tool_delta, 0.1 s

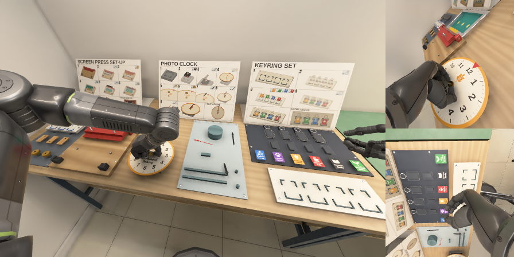R 442 281 252, -56 50 66, 33 87 -38, 10, tips 15 35 124, 23 59 125, 6 59 125, -10 41 66, -22 39 60. L -179 414 305, -3 100 0, 96 3 -27, 7, tips 18 -29 107, 18 -60 108, 6 -43 74, -10 -40 66, -22 -39 60. Base. Head 10 32. Camera 1254, -2 68 74, 100 3 0

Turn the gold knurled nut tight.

R500500500500500500499t500500500i500500500m500500500r500500500l500500500 L500500501500500516495t500496498i501503498m500500498r500499498l501500497 B500500500 E500500
